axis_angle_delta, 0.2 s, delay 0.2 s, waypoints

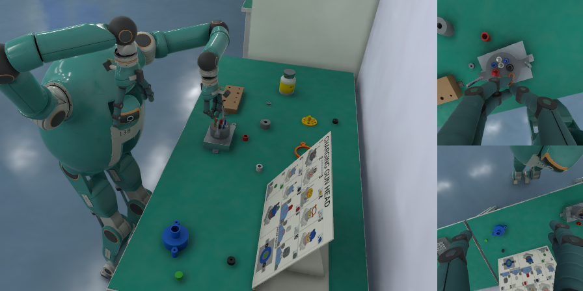R 322 -187 395, 0 0 -100, 0 100 0, 126, tips 0 -75 146, 12 74 147, -12 74 147. L 370 226 136, 9 6 -99, -12 -99 -7, 0, tips 0 7 146, 12 -7 147, -12 -3 146. Base. Camera 968 -936 1067, -34 69 -64, 89 46 3

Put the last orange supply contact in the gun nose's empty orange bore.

right position: -0.1 0.0 0.0
left position: 0.0 0.0 -1.0; thumb: 0.0 -0.5 -0.2; index: 0.0 0.6 -0.2; middle: 0.0 0.1 -0.1
base: 0.0 0.0 0.0
